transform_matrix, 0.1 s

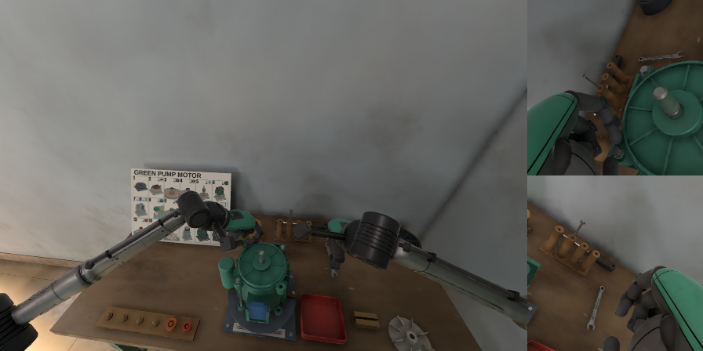R 398 -124 263, 0 -1 -100, 100 -9 0, 12, tips 17 28 106, 17 66 108, 6 43 74, -10 40 66, -21 39 60. L 438 101 213, 1 -1 -100, -71 71 -1, 2, tips 11 -35 105, 24 -59 109, 7 -45 69, -10 -41 63, -22 -40 56. Base. Camera 98 10 693, 82 9 -57, 11 -99 0
right matrix: 0.085 0.996 0.003 0.398 0.996 -0.085 -0.006 -0.124 -0.006 0.003 -1.000 0.263; gripper: 0.012; thumb: 0.017 0.028 0.106; index: 0.017 0.066 0.108; middle: 0.006 0.043 0.074; ring: -0.010 0.040 0.066; little: -0.021 0.039 0.060
left matrix: -0.707 -0.707 0.006 0.438 -0.707 0.707 -0.008 0.101 0.001 -0.010 -1.000 0.213; gripper: 0.002; thumb: 0.011 -0.035 0.105; index: 0.024 -0.059 0.109; middle: 0.007 -0.045 0.069; ring: -0.010 -0.041 0.063; little: -0.022 -0.040 0.056
base: 0.000 0.000 0.000

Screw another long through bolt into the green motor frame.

right matrix: 0.085 0.996 0.003 0.398 0.996 -0.085 -0.006 -0.124 -0.005 0.003 -1.000 0.263; thumb: 0.016 0.028 0.106
left matrix: -0.707 -0.707 0.007 0.438 -0.707 0.707 -0.007 0.101 0.000 -0.010 -1.000 0.213; gripper: 0.004; thumb: 0.020 -0.034 0.105; index: 0.018 -0.061 0.109; middle: 0.007 -0.045 0.068
